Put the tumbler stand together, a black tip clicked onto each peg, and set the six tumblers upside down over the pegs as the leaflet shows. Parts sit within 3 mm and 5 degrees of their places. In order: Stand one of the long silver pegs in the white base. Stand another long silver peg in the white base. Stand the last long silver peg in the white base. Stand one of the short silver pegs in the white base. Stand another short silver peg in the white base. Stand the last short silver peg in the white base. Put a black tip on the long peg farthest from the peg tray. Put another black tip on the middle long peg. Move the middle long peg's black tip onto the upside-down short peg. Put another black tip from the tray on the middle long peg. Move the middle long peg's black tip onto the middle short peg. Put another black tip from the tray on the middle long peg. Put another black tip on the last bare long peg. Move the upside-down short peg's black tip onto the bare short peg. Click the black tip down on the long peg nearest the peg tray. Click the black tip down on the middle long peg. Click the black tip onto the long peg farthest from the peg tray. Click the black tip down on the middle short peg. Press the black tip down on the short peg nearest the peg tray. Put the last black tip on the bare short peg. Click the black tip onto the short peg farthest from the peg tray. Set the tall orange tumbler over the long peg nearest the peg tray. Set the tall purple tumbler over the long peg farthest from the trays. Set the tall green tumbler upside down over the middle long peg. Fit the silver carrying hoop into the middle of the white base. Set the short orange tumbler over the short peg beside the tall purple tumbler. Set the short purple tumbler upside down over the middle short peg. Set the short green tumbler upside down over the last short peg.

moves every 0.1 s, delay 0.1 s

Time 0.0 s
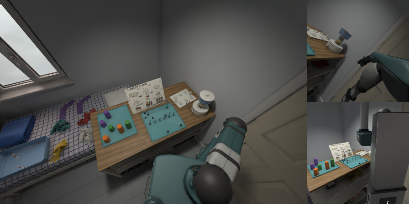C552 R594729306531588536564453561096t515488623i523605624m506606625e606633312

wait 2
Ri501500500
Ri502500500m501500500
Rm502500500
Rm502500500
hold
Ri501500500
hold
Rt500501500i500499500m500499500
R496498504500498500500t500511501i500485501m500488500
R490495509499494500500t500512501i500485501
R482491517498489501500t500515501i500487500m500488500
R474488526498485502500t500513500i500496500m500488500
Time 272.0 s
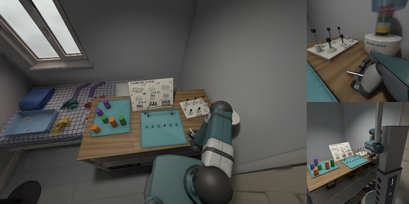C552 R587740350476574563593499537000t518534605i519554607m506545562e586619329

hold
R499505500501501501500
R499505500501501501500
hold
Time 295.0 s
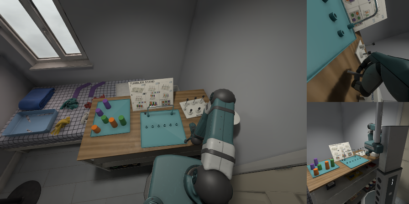C552 R589729350547586519486486598000t517536606i519556608m507543568e579600330

R499501499503490485500
R499501499504491485500
R499500499504492485500
R499500500503494488500
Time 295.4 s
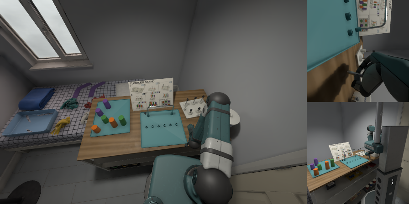C552 R589729350563571532467487593000t517536606i519556608m507543568e577609332

R499501500502496492500
R500500500502498495500
R500500499
hold
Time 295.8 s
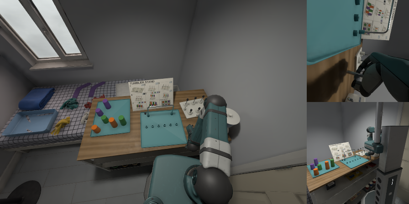C552 R589729351568563538460488591000t517536606i519556608m507543568e577612332

R500500500500500500500
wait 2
R500503500500499499500
R501506499500499497500
R501506499
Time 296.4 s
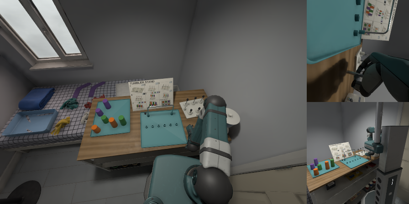C552 R589729350569562538460488591000t517536606i519556608m507543568e577613333

R500505499
R500504499500500499500
R500503500
R500501500500500500500
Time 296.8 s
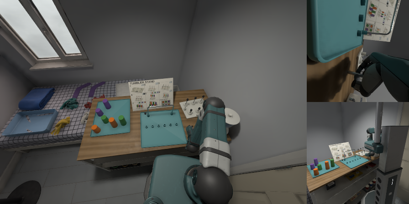C552 R589731350570560539459489590000t517536606i519556608m507543568e577616333

hold
R500500500
hold
Rt500501500
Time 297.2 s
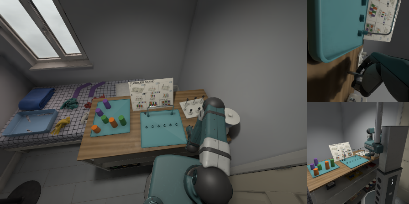C552 R589732350570560539459489590000t517536606i519556608m507543568e577617333

Ri500499500
Rt500499500i500501500
Rt500497500i499503500
Rt500495500i499505500
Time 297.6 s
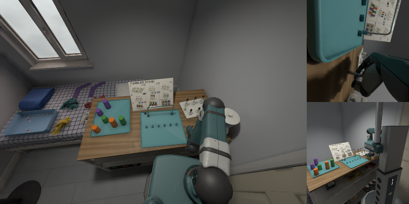C552 R589732350570560539459489590000t517535606i519556608m507543568e577617333

Rt500491500i499510499m500500502
Rt500495501i499508500m500501503
Rt500498500i499505500m500500505
Ri500501500m499500504
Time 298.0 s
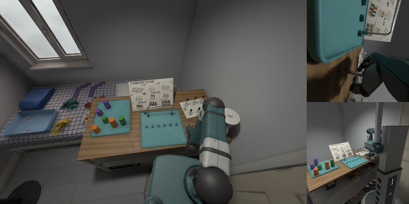C552 R589732350570560539459489590012t517527606i518565607m507544569e577617332

Rm499500503
hold
Rm500500501
hold
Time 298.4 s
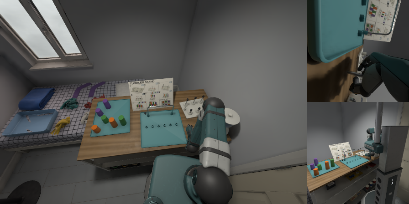C552 R589732350570560539459489590012t517528606i518566607m506544573e577617332

hold
R496496498500499500500
R492493495500498500500
R491493495
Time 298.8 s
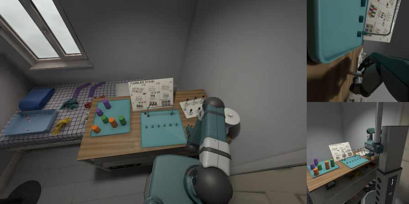C552 R588731350569560540458489590012t517528606i518566607m506543574e577616333

R493494496500499500500
R495496497500499500500
R497497498
hold
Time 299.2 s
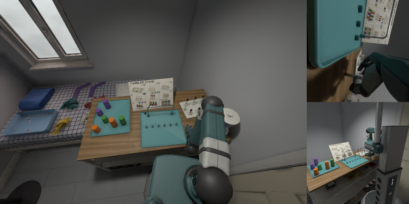C552 R585728348569560541456489589012t517528606i518566607m506543574e575615333

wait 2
Rt500499501i500501502m500500501
Rt501494509i499509511m500500509
Rt501481517i501523518m499513534
Rt501468516i505533514m499542548
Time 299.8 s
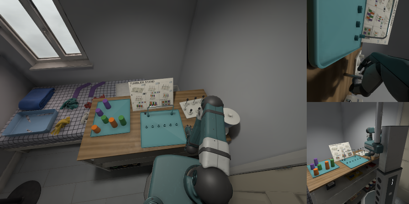C552 R585728348569560541456489589024t518522615i517577619m506544586e575614333

Rt499468508i504527505m500555540
Ri505513500m501546518
Rt497491499i503506499m501528502
Rt498495499m501513499
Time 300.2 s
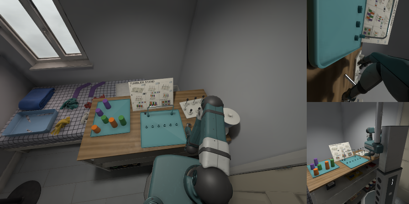C552 R585728348569560541456489589094t517491624i522603625m506597626e575614333

hold
hold
hold
hold
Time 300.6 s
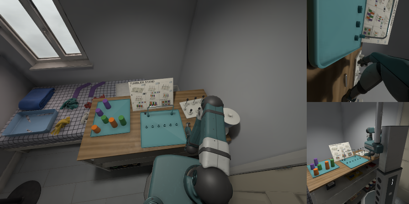C552 R585728348569560541456489589096t515488623i523605624m506606625e575614333

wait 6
R498497500500501503500t500506501i500497501m500496500
R496493500499503508500t500517501i500488501m500488500
R495490501498505512500m500488500
R495489501497506515500t500513500i500489499m500488500
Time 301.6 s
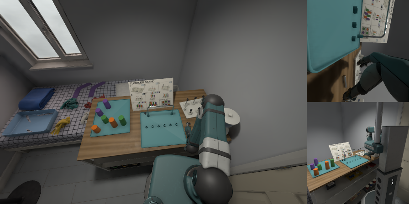C552 R584726348565566539460487590084t515498624i523597626m506598625e574612333

R496489501496508516500t500513500i501491499m500488500
R497489501496509517500t500515500i501489500m500488500
R498489501497510516500t500515500i500487500m500488500
R498490502497510516500t500512500i500487500m500488500
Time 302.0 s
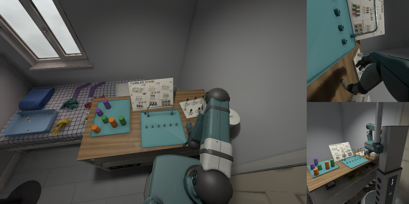C552 R582722348551581528474483595054t515515624i524584625m506584625e574599332

R499490502497511516500t500509500i500488500m500488500
R500490502496511515500t500507500i500489500m500488500
R501490502496511514500t500501500i500499500m500499500
R502490502497512514500t500501500i500496500m500496500
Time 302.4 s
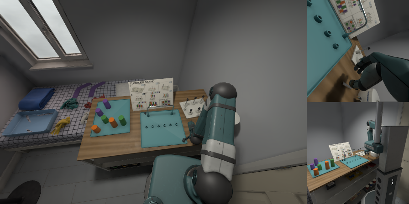C552 R581719348535592517494484599028t515526624i524569625m506569625e574588329

R504491502497513514500t500501500i500498500
R506492501497513513500t500506499i499495499m500495499
R509494501497514512500t500502500i500499500m500499500
R510496500496514512500t500505499i500498500m500498499
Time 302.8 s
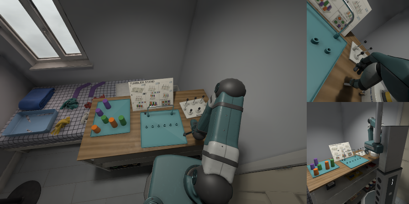C552 R582715348519598507516490598023t515528624i524566625m506567625e575579325

R511498500497514511500t499500500i500501500m500499500
R511500500498513510500t500498500i500499500m500500501
R509502500498510507500m500501501
R507503500498507505500
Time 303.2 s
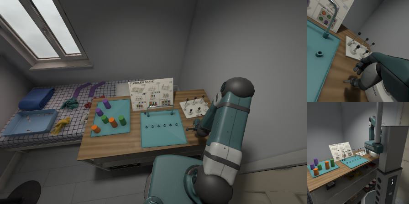C552 R586715348503600501537498593023t515528624i524566625m506566626e578575322

R505502500499504503500
R503501499500502501500i500501500
R501500499
hold
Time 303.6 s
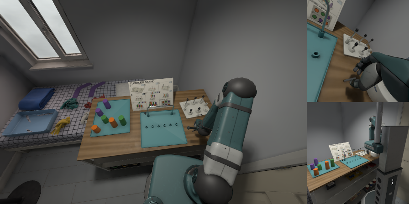C552 R587716348500600500541500591024t515527624i524566625m506567626e579575321

hold
Rt500499501i500502501m500499499
Rt500491502i499510502m499492494
Rt499477502i496525502m499479476
Rt500471500i494532499m500478460
Rt500471498i495527497m501486459
Rt501481497i495515496m501497477
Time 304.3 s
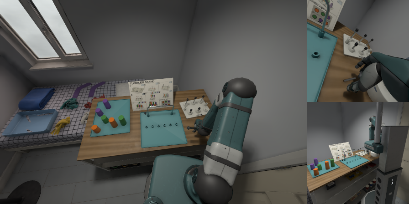C552 R587716348500600500541500591045t515508626i521590628m505546602e579575321

Rt500489498i497506498m500499491
Rm500501495
hold
Rt500499500
